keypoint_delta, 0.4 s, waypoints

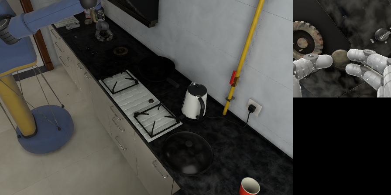R -379 985 1838, 4 100 -2, -99 4 15, 25, tips 0 -29 159, 15 19 161, -15 18 161. Base. Camera 1114, 0 68 74, 100 1 0

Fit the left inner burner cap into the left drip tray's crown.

R461525646486501497519500502t500506497i500496498m500497499 B500500500
